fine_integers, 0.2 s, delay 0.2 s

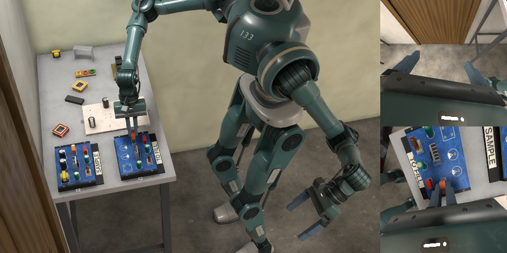R 482 -55 883, 7 32 -95, 98 -19 0, 11. L 174 559 1016, 75 -2 -66, -24 -94 -23, 110. Base. Camera 760 1230 2300, -25 -64 -73, -93 36 0
48210,-5487,88293,-22466,-18462,-3792,1121,17381,55871,101633,-27168,4810,-12393,11000,0,0,0

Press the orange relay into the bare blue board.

48353,-5012,87791,-21839,-19117,-3811,1,17371,55854,101642,-27166,4811,-12399,11000,3,8,3
